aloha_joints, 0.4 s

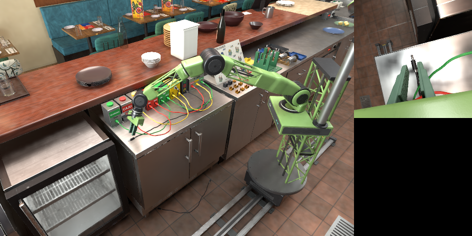R joints -16 61 60 17 40 -40, 1134 351 916, 28 28 -92, 70 -71 0, 21. Torso joints 656. Base. Camera 760 1443 1913, 6 -79 -61, -100 -7 -1
[-0.275, 1.062, 1.041, 0.301, 0.701, -0.697, 0.21, 0.656, 0.000, 0.000, 0.000]

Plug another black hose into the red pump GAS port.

[-0.275, 1.095, 1.053, 0.317, 0.659, -0.718, 0.21, 0.656, 0.000, 0.000, 0.000]
